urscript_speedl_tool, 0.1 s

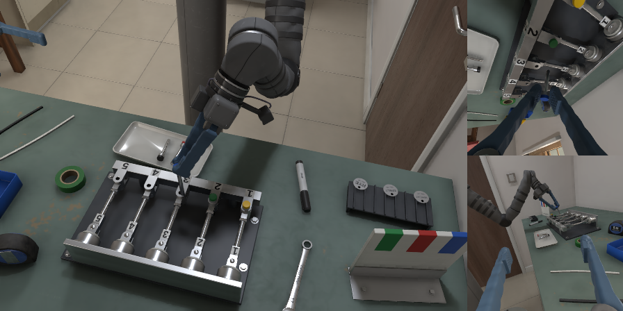R -478 579 774, 87 8 -48, -48 2 -87, 124. L -72 588 463, -48 80 -36, 10 -35 -93, 14. Camera 738, 3 77 64, 100 -4 0

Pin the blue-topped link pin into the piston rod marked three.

speedl(in_tool([0.000, 0.000, 0.000, 0.00, 0.00, 0.00]), a=5) # right
rq_move(0) # right
speedl(in_tool([0.002, -0.001, 0.004, 0.04, 0.06, -1.71]), a=5) # left
rq_move(239) # left
